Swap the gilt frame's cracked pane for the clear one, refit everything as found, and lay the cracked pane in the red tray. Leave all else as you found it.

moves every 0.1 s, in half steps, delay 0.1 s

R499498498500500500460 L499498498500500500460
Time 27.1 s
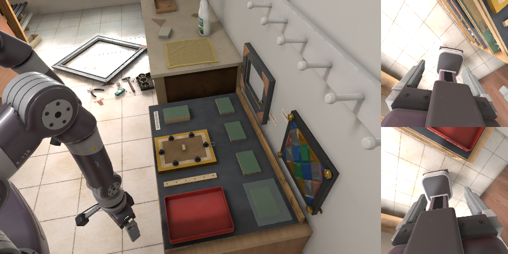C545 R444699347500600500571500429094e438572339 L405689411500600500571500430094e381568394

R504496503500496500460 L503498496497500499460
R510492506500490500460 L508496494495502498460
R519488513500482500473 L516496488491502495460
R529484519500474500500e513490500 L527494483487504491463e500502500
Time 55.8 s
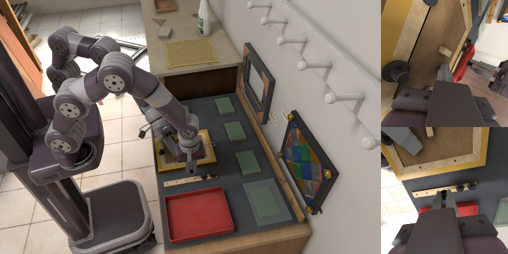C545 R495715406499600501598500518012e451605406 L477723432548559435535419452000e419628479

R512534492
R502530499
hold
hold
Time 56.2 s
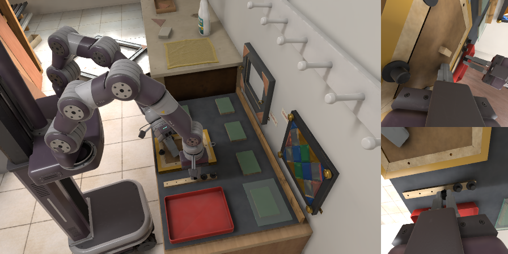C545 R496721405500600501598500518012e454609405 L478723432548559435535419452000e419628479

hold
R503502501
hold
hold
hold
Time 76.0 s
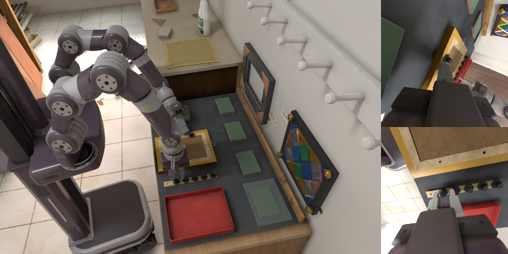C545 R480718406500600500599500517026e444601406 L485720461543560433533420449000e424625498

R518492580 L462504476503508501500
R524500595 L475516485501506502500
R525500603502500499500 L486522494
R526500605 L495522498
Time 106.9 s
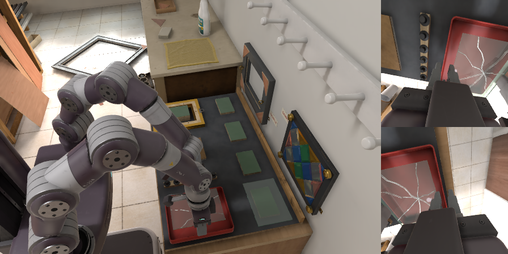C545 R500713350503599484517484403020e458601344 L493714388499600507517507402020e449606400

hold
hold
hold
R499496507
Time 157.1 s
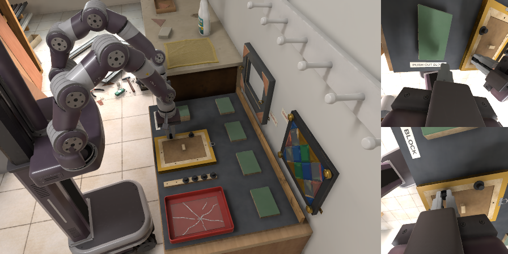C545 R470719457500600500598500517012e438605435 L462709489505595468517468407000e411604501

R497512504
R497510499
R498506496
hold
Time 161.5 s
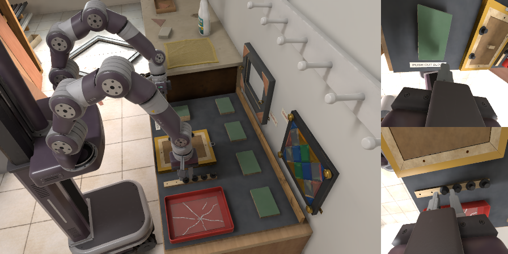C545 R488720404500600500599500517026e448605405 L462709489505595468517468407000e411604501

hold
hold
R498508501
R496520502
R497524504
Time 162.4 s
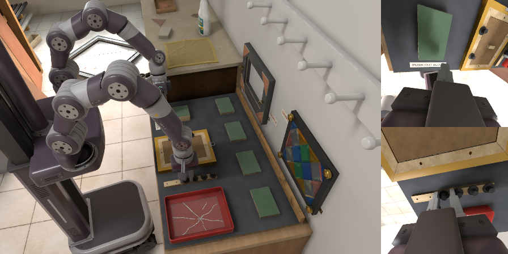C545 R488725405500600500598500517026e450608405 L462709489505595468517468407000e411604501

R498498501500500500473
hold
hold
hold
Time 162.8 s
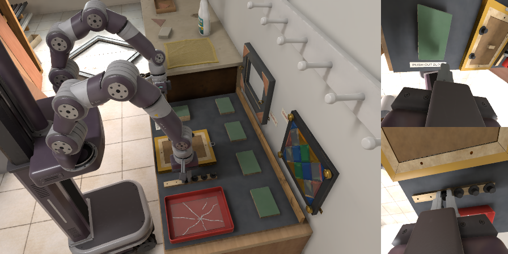C545 R487725405500600500598500517013e451608405 L462709489505595468517468407000e411604501

R500496500
R500480500
R498462501
R495450507
R486450518
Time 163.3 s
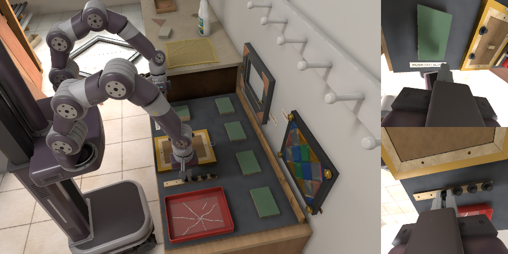C545 R487720405500600500598500517012e447604405 L462709489505595468517468407000e411604501

R469466537
R452484557
R440496573
R433498583
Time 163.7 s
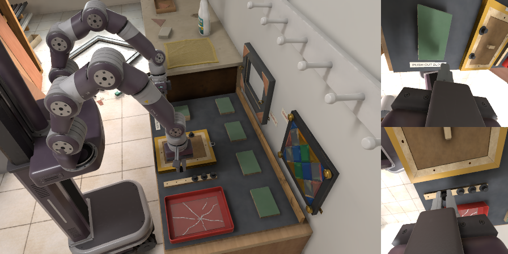C545 R480714414501600500599499517012e440599411 L462709489505595468517468407000e411604501

R431498587
R432498584
R440502573
R453506558
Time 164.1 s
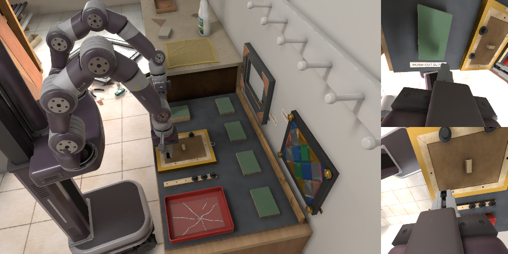C545 R467714431501600499598499517012e433597420 L462709489505595468517468407000e411604501

R471516536
R484522517
R494518505
hold
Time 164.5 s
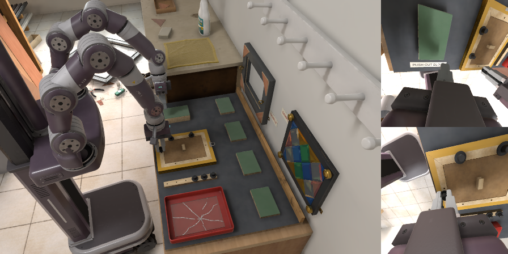C545 R461718437500600500598500517012e433598424 L462709489505595468517468407000e411604501

hold
hold
hold
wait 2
R499502503
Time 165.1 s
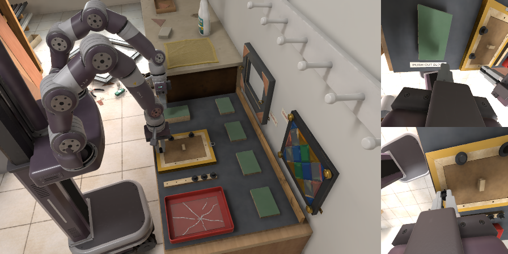C545 R461718437500600500598500517012e433599424 L462709489505595468517468407000e411604501

R498504505
R498508505
R498512505
R499512503
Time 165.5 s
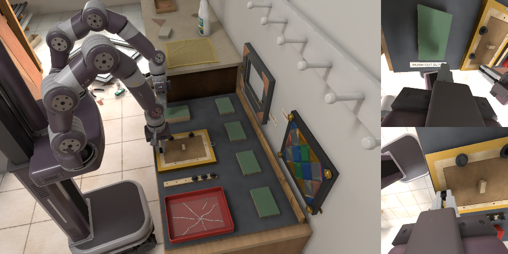C545 R461720438500600500599500517012e435600425 L462709489505595468517468407000e411604501

R498510501
R497506499
hold
hold
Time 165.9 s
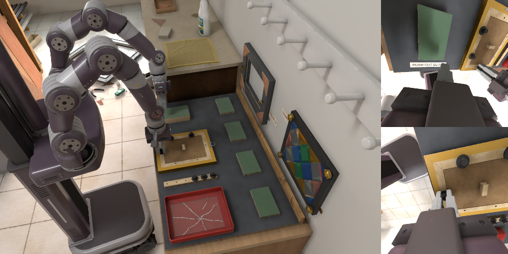C545 R461722439500600500599500517012e436601426 L462709489505595468517468407000e411604501

hold
R499508498
R497516499
R497518499
R497522499
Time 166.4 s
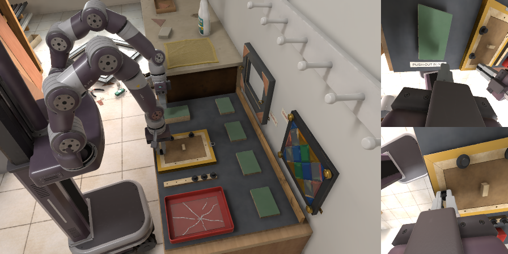C545 R461723439501600500598499517012e436602426 L462708489505595468516468407000e411604501

hold
hold
R499510498
R499500498499498503514
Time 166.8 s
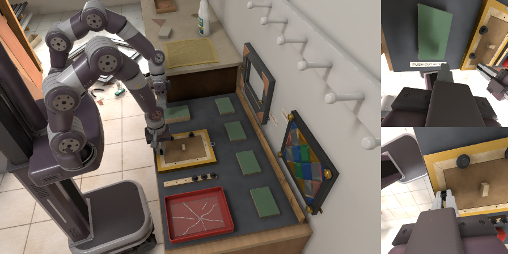C545 R461723439501600500598499517012e436602426 L462709489505595468516468407000e411604501

R499496498
R497496499500500500500
hold
R497494499
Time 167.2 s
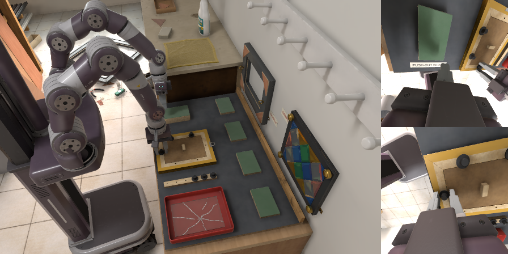C545 R461722438500600500598500518026e436601426 L462709489505595468517468407000e411604501

R502482499
R505470496
R516470483
R531478467
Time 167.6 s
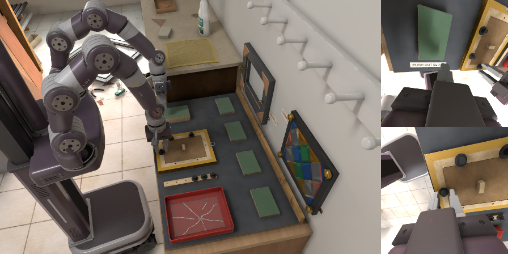C545 R463718437500600500598500518026e434599423 L462709489505595468517468407000e411604501

R554488450
R567496437
R576500428
R577500425
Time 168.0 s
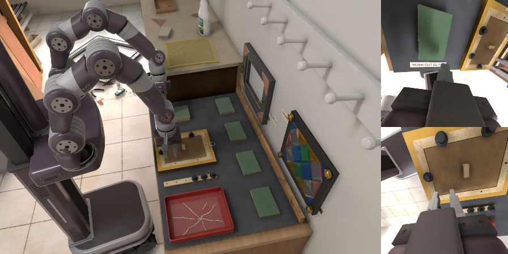C545 R476716425499600501598501518026e440600416 L462709489505595468517468407000e411604501

R577500425
R574500429
R565500437
R554502450
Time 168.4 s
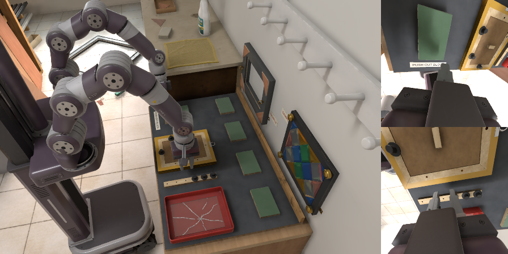C545 R492717411499600501598501518026e448605408 L462709489505595468517468407000e411604501

R534510468
R515520484
hold
R500504500
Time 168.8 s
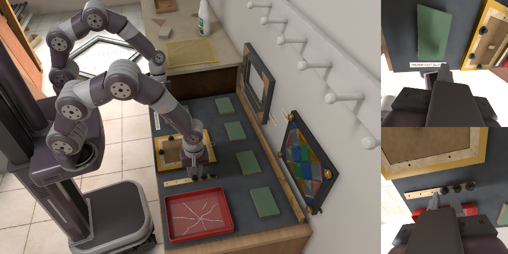C545 R496720406500600500598500518026e452609406 L462709489505595468517468407000e411604501

hold
hold
hold
R496510500
R496520500
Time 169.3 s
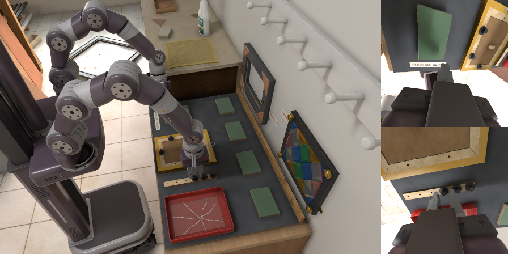C545 R497720406500600500598500518026e452609406 L462709489505595468517468407000e411604501

R496524500
R498520501
R498510501
hold
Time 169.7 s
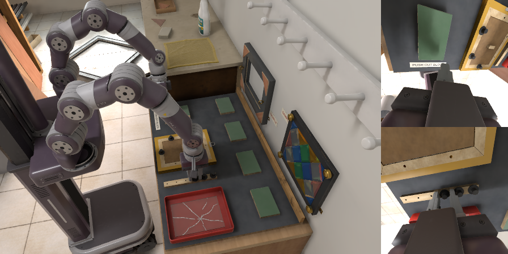C545 R496725406500600500598500518026e454612406 L462709489505595468517468407000e411604501

hold
R498498501500500500473
hold
hold
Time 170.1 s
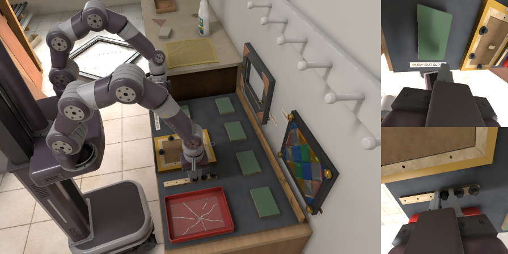C545 R496725406500600500598500518013e454612406 L462709489505595468517468407000e411604501

hold
R497496499
R497482499
R498466501
R494454505
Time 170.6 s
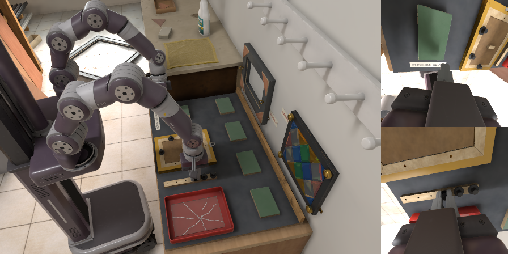C545 R496722406500600500598500518012e453610406 L462709489505595468517468407000e411604501

R487450511
R471464523
R454480538
R437494553
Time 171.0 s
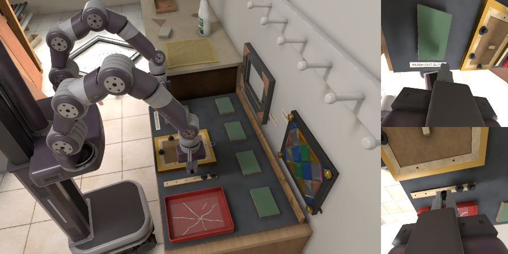C545 R491715411500600500598500518012e447603408 L462709489505595468517468407000e411604501

R428498559
R435502554
R450506539
R469516524
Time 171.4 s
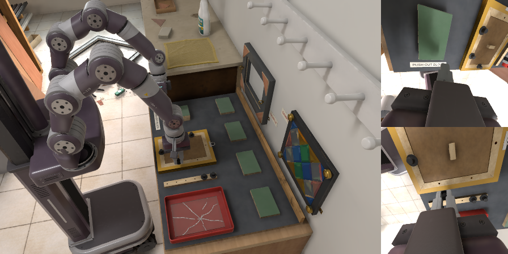C545 R478715421500600500598500518012e440600414 L462709489505595468517468407000e411604501

R486520511
R495514504500500500500
hold
R497500499
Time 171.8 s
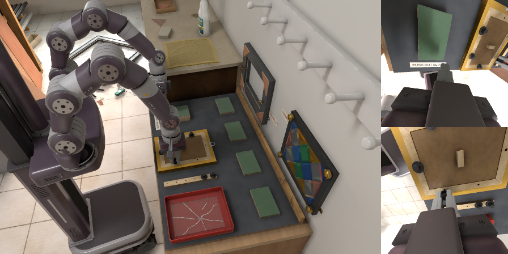C545 R477718423500600500598500518012e441601415 L462709489505595468517468407000e411604501

hold
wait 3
R499500503
R500504504
R501510506
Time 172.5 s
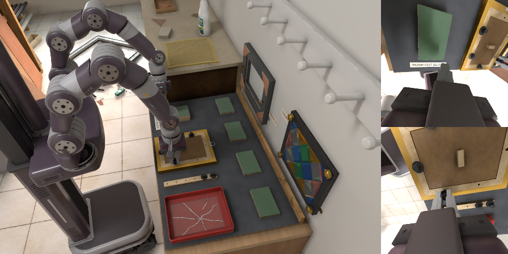C545 R477719423500600500598500518012e442602415 L462709489505595468517468407000e411604501

R499512507
R497512504
R497510499
hold
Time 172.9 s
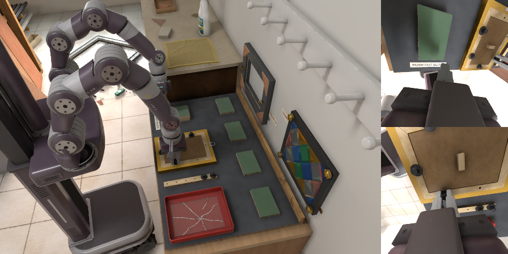C545 R477721424500600500598500518012e444604416 L462709489505595468517468407000e411604501

hold
hold
R498508501
R498516501
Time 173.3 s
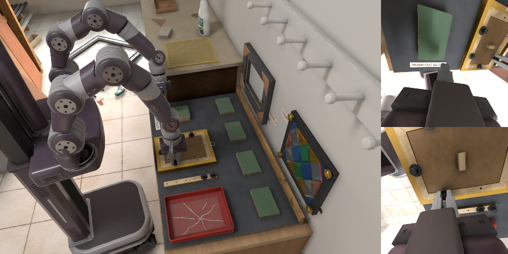C545 R477722424500600500598500518012e444604416 L462709489505595468517468407000e411604501

R498520501
R498522501
R497524499
hold
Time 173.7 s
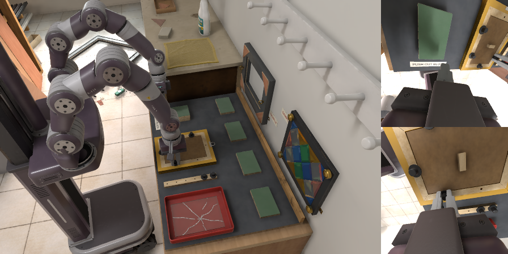C545 R477723424501600500598500518012e444605416 L462708489505595468516468407000e411604501

hold
R497510499
R497500499501500502514
R498498501
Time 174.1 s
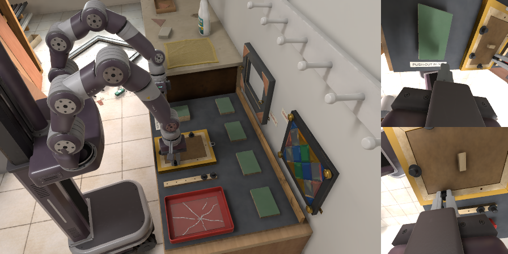C545 R477723424500600500598500518014e444604416 L462709489505595468517468407000e411604501

hold
R497496499
R497494499
R499482498
